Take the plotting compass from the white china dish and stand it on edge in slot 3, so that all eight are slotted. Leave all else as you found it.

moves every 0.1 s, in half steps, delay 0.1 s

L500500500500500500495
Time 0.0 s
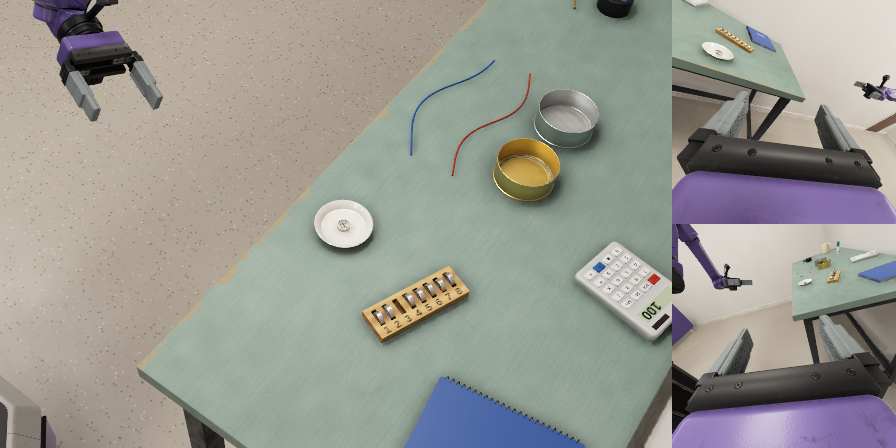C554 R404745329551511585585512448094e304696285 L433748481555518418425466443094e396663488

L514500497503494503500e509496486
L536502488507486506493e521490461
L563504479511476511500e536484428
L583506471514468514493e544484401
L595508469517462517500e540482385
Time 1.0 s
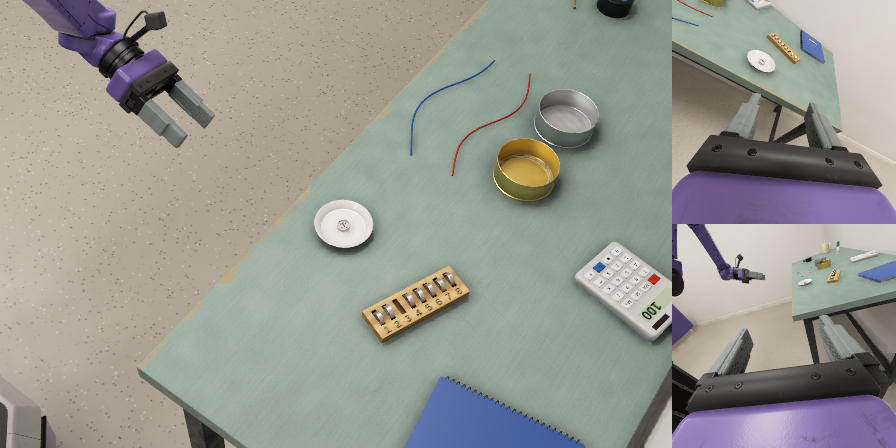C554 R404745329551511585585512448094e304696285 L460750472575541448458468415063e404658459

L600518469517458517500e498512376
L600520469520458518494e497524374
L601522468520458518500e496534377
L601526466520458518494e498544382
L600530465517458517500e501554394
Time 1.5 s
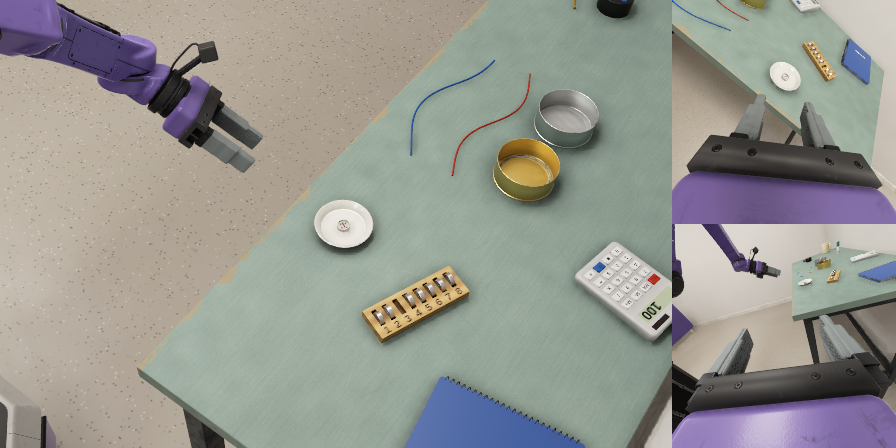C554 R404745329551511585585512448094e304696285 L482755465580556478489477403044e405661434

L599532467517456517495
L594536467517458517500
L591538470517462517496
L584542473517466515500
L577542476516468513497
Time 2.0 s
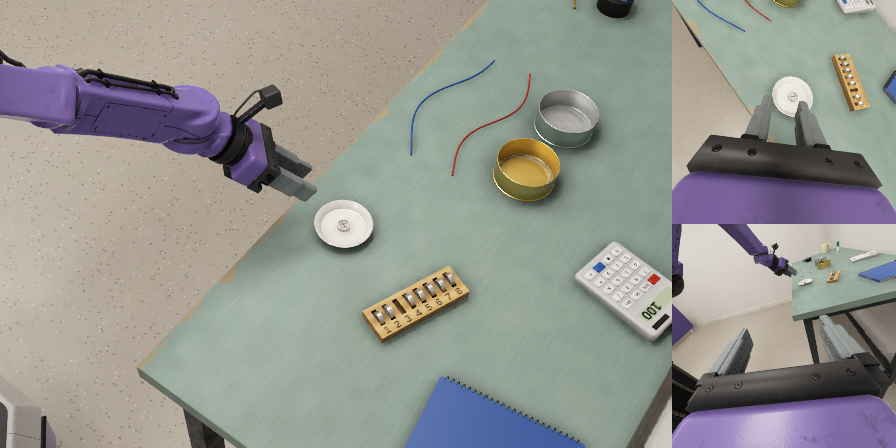C554 R404745329551511585585512448094e304696285 L502763458574567508520490402035e407672418

L565542480513472510500
L558536483511476506500
L541526490508482503500
L524512495505490502500
hold
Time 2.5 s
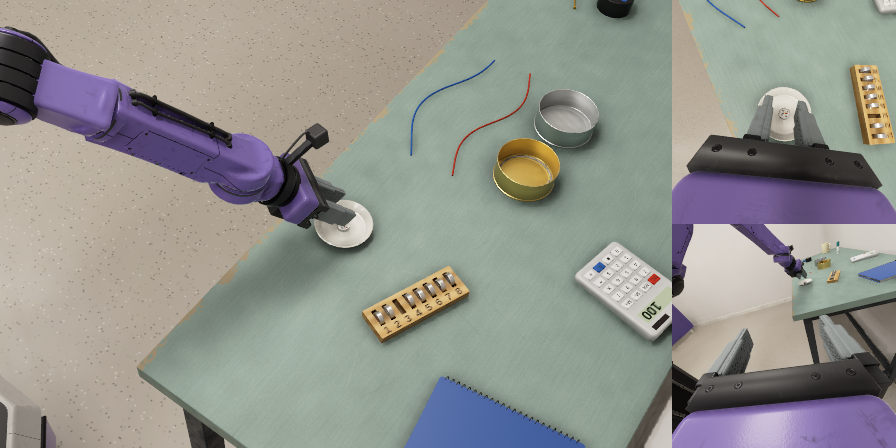C554 R404745329551511585585512448094e304696285 L514771455566571526537500407032e415677426

hold
L500498500
hold
L502504499
L504518500
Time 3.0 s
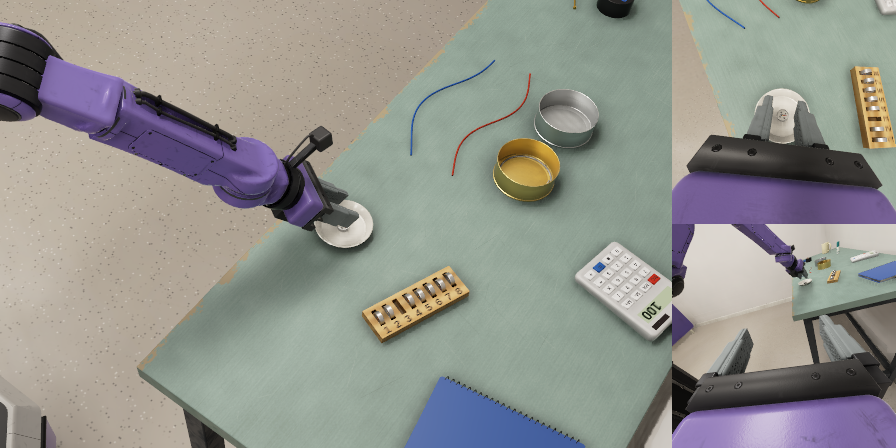C554 R404745329551511585585512448094e304696285 L515771455565571527538500407032e416677428

L508530499
L510536498
L508534499
L504524500
L502512499
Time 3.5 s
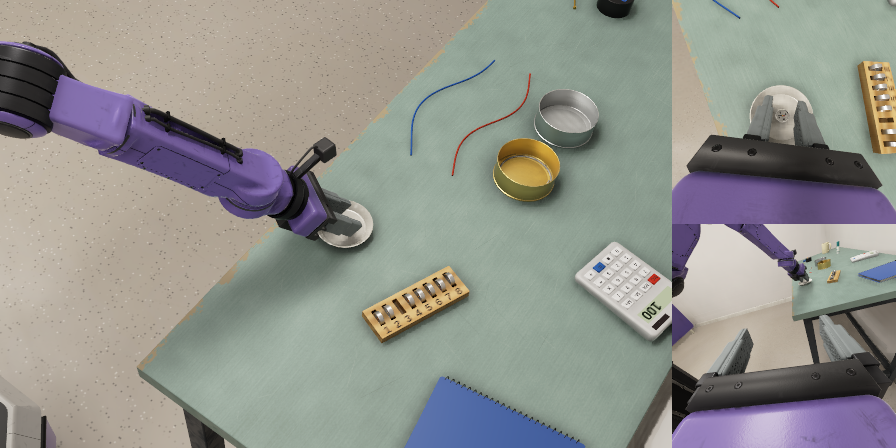C554 R404745329551511585585512448094e304696285 L516777454565571527538500408032e418682426

hold
hold
hold
L500500500500500500485
hold
hold
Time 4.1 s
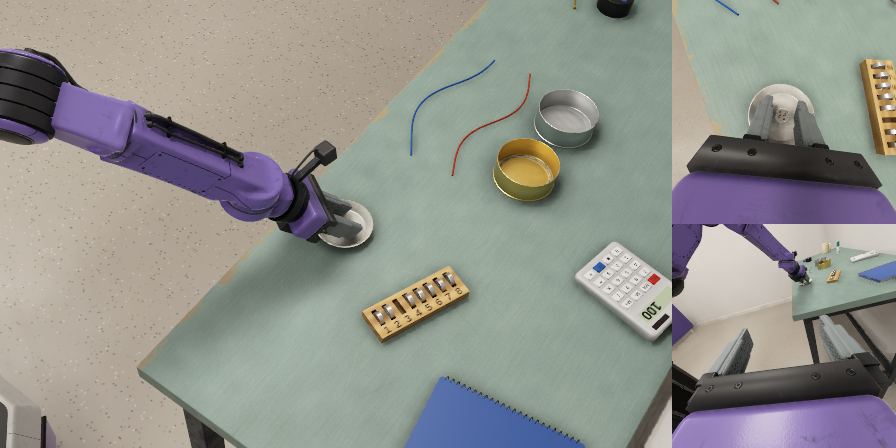C554 R404745329551511585585512448094e304696285 L516778454565571527538500407023e419684425

hold
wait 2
L501482493
L502464482500498500500
L506452465500496500500
L507456452498494501500
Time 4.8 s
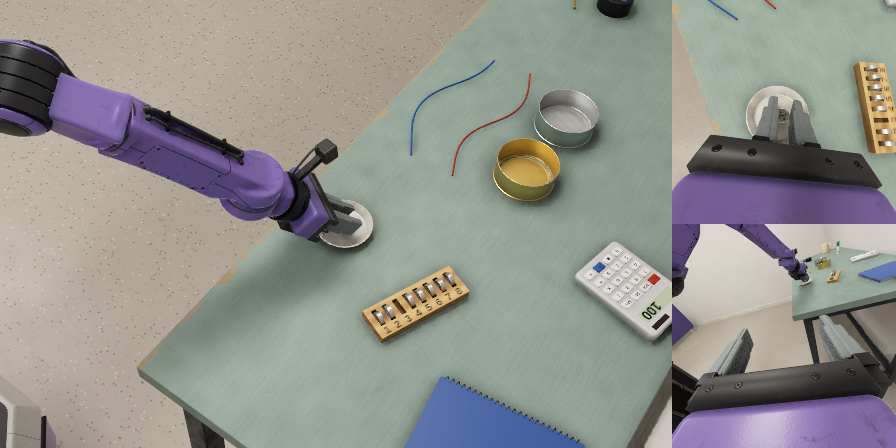C554 R404745329551511585585512448094e304696285 L517775453565571527538500408019e418682427

L511470435498492501500
L513484424499492503500
L515494414501490502500
L516498410501490502500
L516500405500490500500
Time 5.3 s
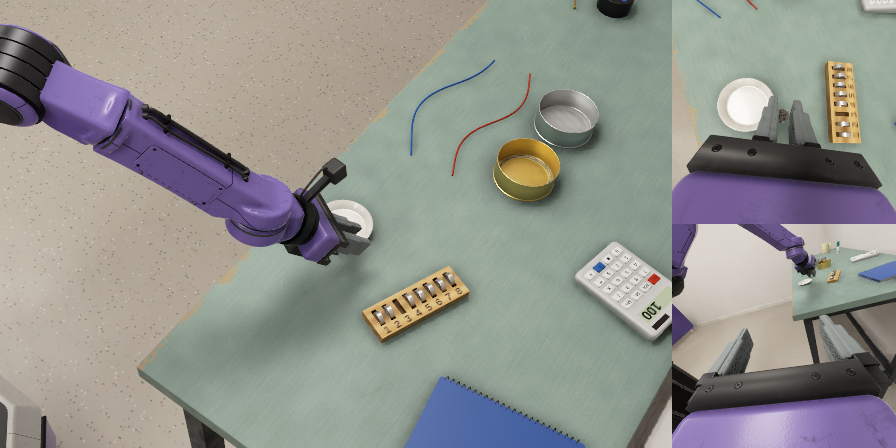C554 R404745329551511585585512448094e304696285 L519770438563571531544500410019e418679429

L515502403498490501500
L517504401498490501500
L517510401498490501500
L514518417500492500500
L509522436500494500500
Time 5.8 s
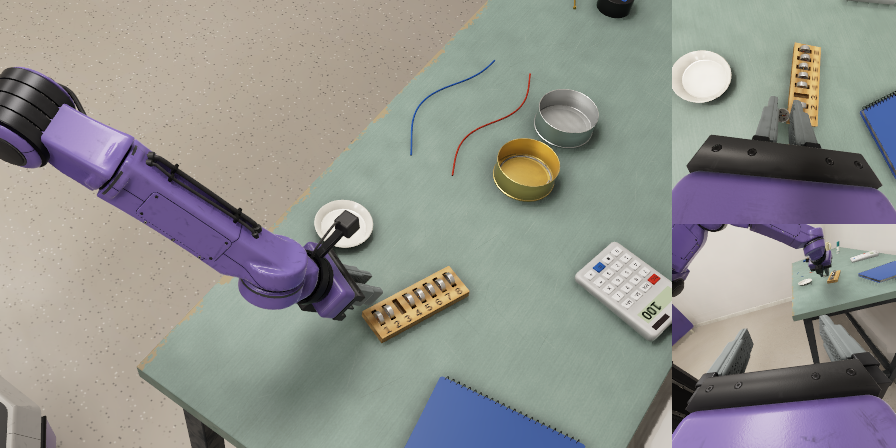C554 R404745329551511585585512448094e304696285 L523771417560572535551500414019e420689422

L505518464500496500500
L502510482
hold
hold
hold
L500508500500500500496
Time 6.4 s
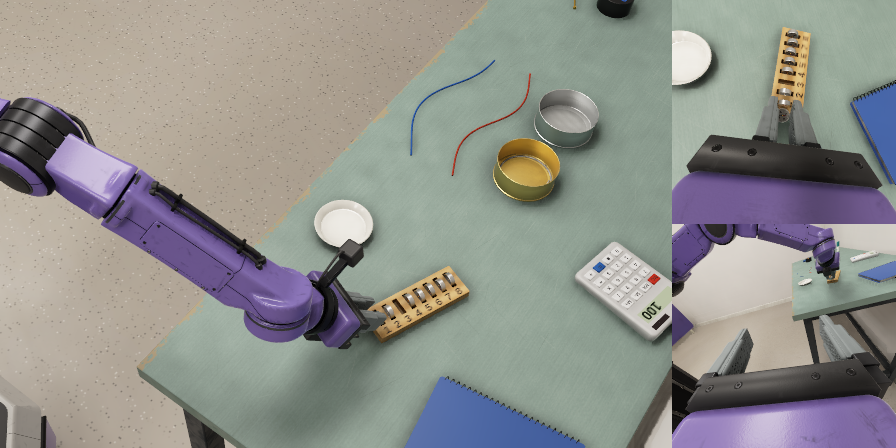C554 R404745329551511585585512448094e304696285 L523774411559572537553500415019e421698419

L500516500500500500509
L500520500
L500520500
L500514500
L500514500500500500509
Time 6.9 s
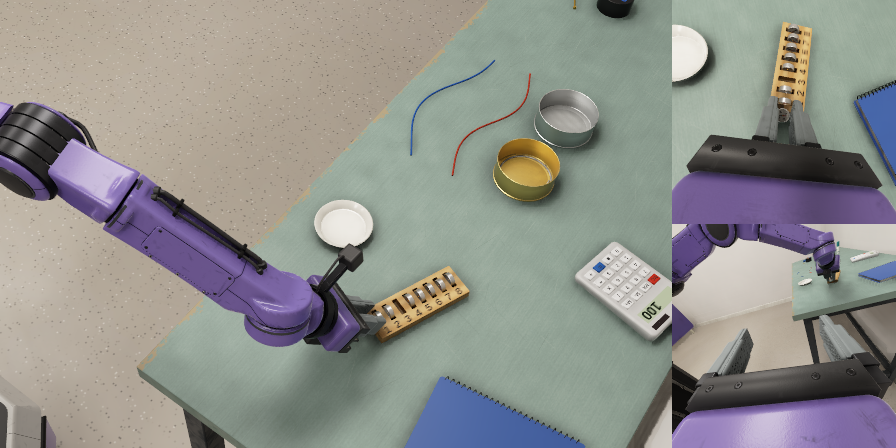C554 R404745329551511585585512448094e304696285 L524776411559572537553500415020e421700419

R500500500
hold
hold
L501486502502500495508
L501468502508500488500
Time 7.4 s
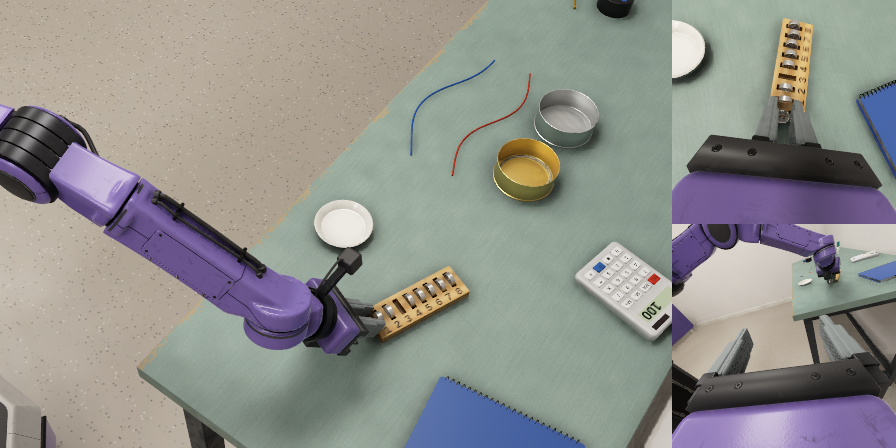C554 R404745329551511585585512448094e304696285 L523778411559572537553500415020e421701419

L509454505513500480500e476482467
L517450510519498471500
L530462520521498466500
L541478527524500463500
L546492529524500463500
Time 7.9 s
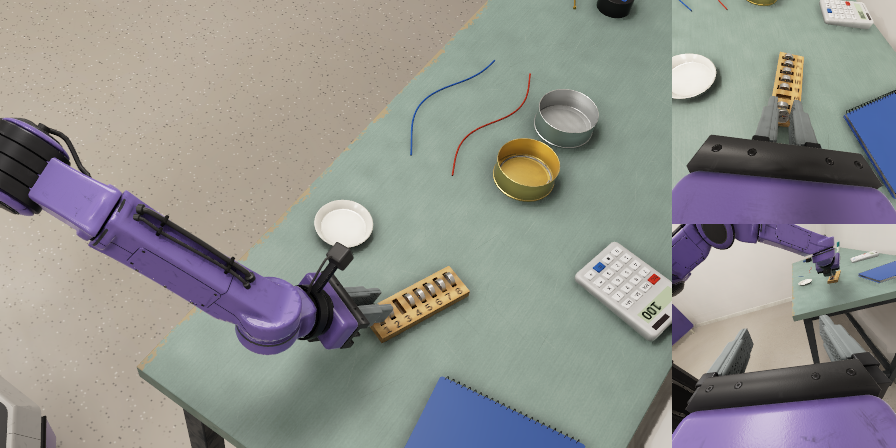C554 R404745329551511585585512448094e304696285 L527769413570556544553500415019e418699413

L545502525523500465500
L533510519518500469500
L522518511515502477500
L510516504
hold
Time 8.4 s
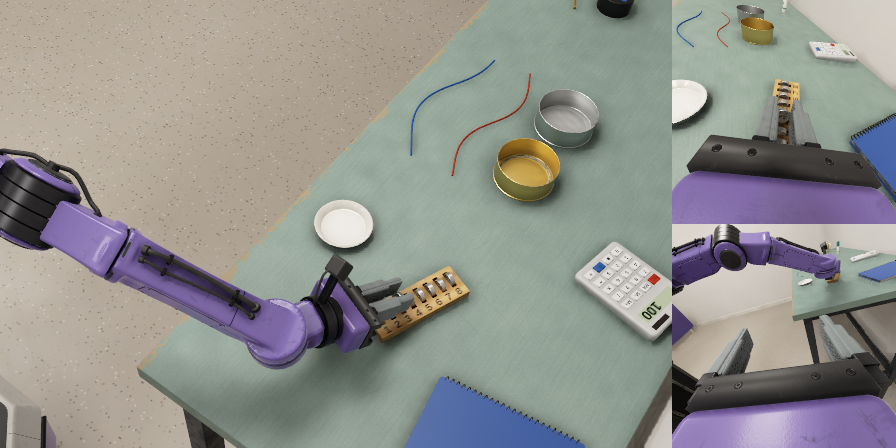C554 R404745329551511585585512448094e304696285 L534771418580533550553500415019e418714411

L501502502501500497500
hold
hold
hold
L502502499502500499507
L503506501503500497500
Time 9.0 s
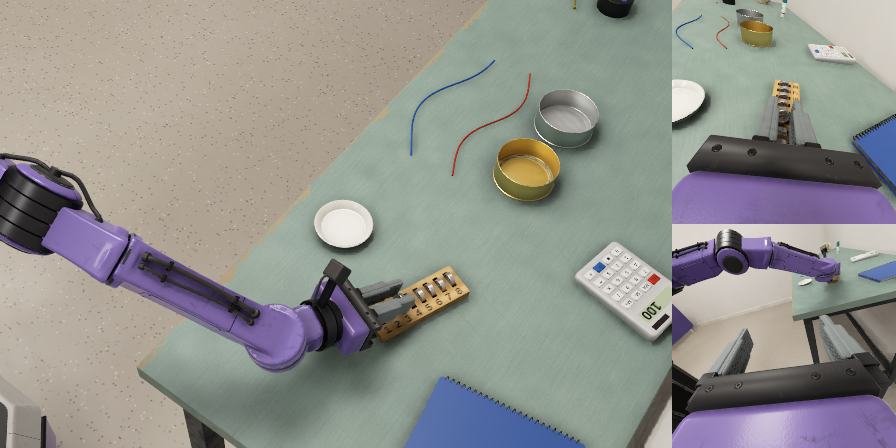C554 R404745329551511585585512448094e304696285 L535772418581531551553500415019e418717411

L504510500504498494500
L505510502
L506508504
L504506505
L504504505
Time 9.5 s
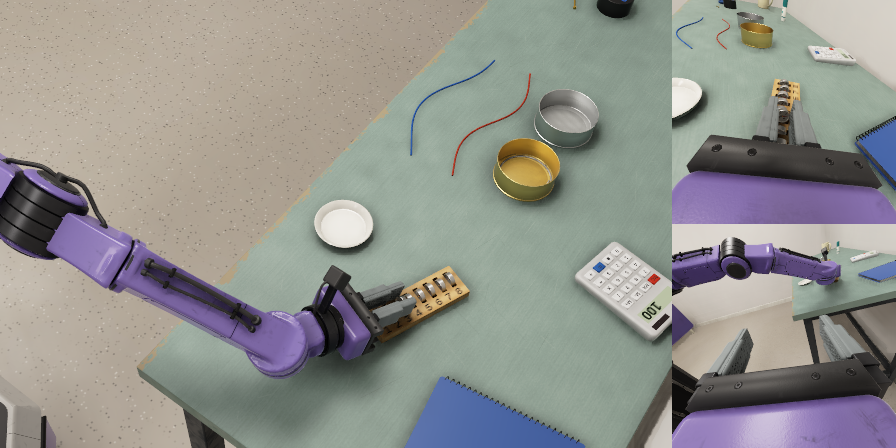C554 R404745329551511585585512448094e304696285 L535773418581528552554500416019e419722413

L503504501501500497500
L502504499502500495500
L499504498
L497504499502500495500
hold
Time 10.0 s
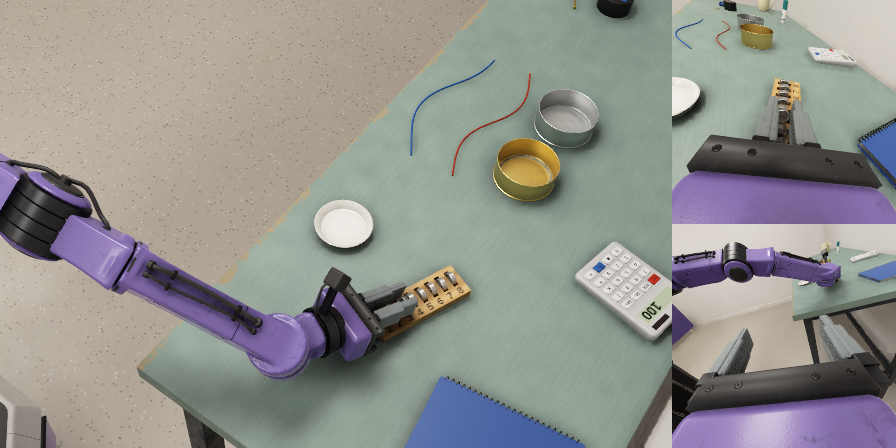C554 R404745329551511585585512448094e304696285 L536774418581526552554500416019e419724414

hold
hold
L497504499501500502509
hold
L497504499
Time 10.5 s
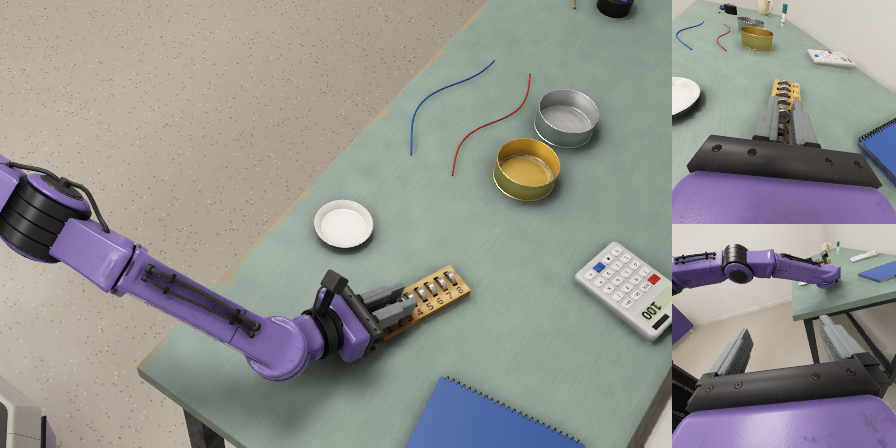C554 R404745329551511585585512448094e304696285 L536774418582524552554500416019e419725414

L497504499500500500510
L499504498500500500508
L499496498498500501507
L495478498494500507500
L486456493491500514523
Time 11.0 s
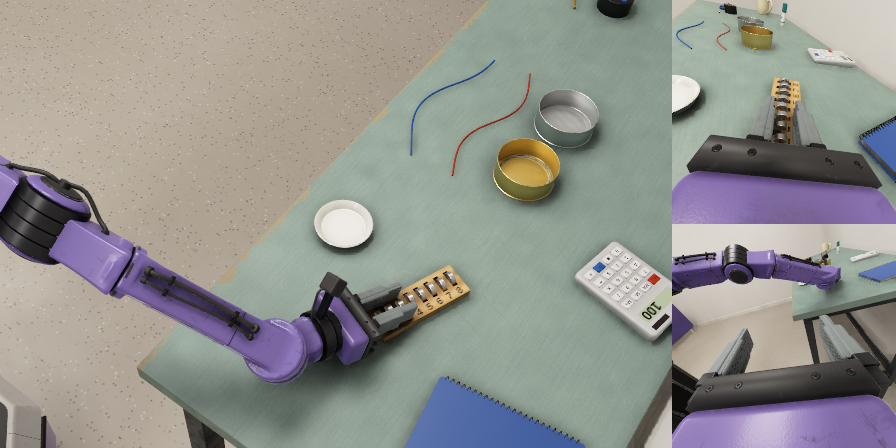C554 R404745329551511585585512448094e304696285 L535775418582524552554500416036e419725414

L474434484487500522500
L460424475483500528525
L449424469480500532500
L445428466478500532510e472376500
L451442470481500529500e478404509
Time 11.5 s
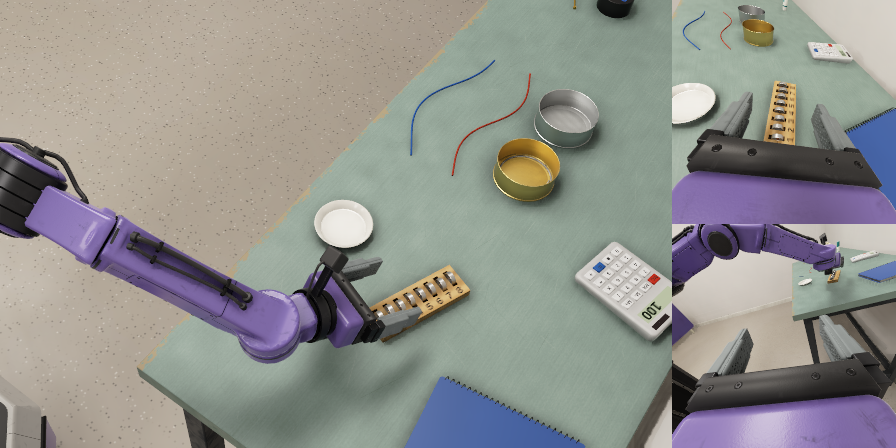C554 R404745329551511585585512448094e304696285 L530763415577541549554500416084e416702409

L464458475487498522500e484436513
L480476487493498514500
L491490495
hold
hold
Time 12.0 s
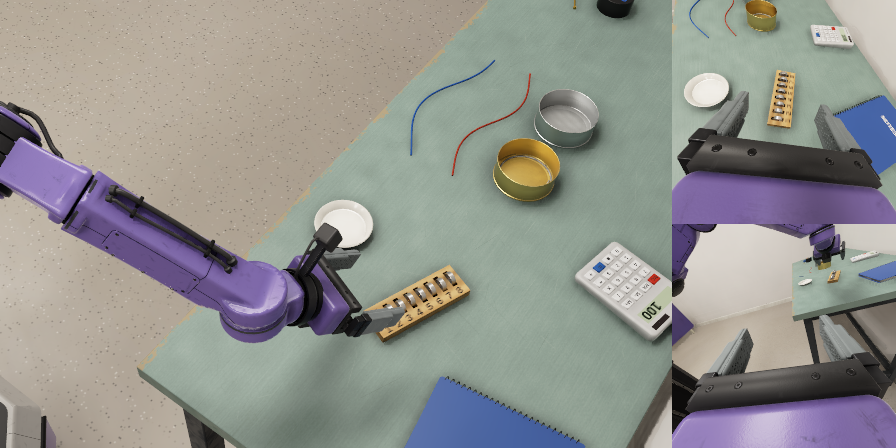C554 R404745329551511585585512448094e304696285 L523754410570556545554500416094e412689411

hold
hold
hold
hold
hold
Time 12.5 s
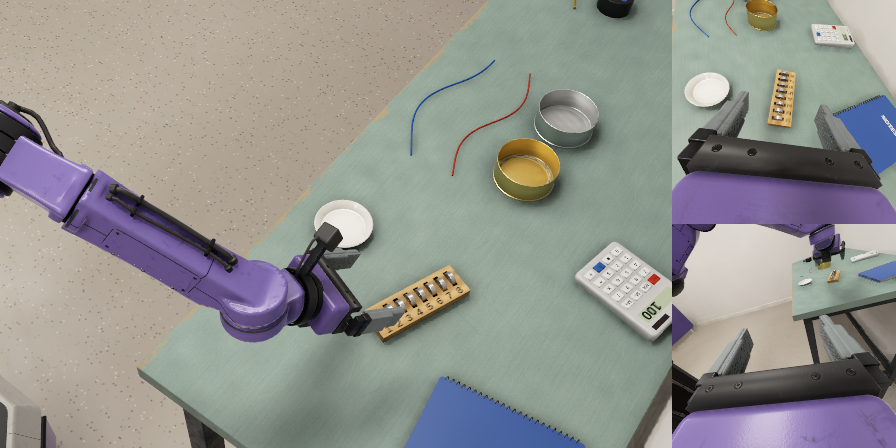C554 R404745329551511585585512448094e304696285 L523754410570556545554500416094e412688411

hold
hold
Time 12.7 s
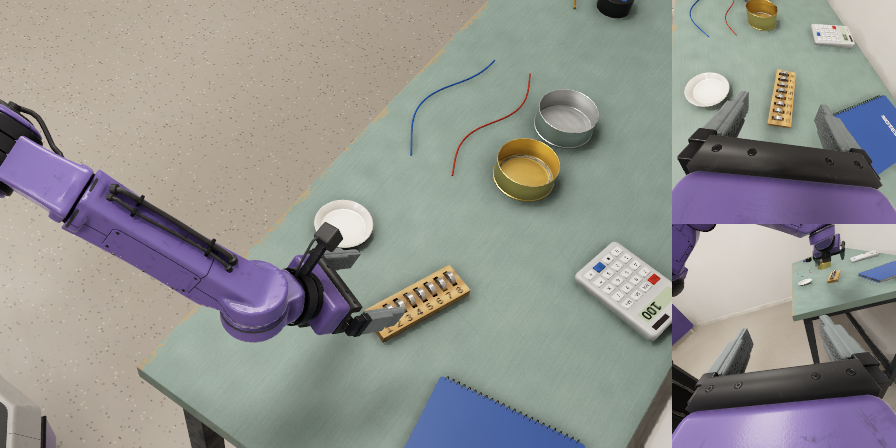C554 R404745329551511585585512448094e304696285 L523754410570556545554500416094e412689411

hold
hold
hold
hold
hold
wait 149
done
